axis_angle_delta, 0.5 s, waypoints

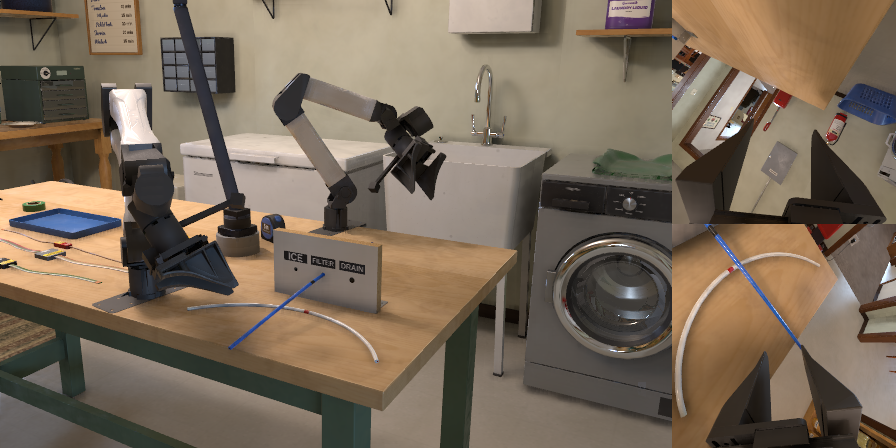R 316 -321 883, 65 8 -76, 71 -41 57, 43. L 286 350 920, 80 -34 -49, 18 92 -34, 75. Camera 1026 -972 1239, -58 77 -26, 80 61 0

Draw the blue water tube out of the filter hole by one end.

right position: 2.5 -1.3 -3.6; rotation: -0.95 0.31 0.04 32.6; gripper: 3.2
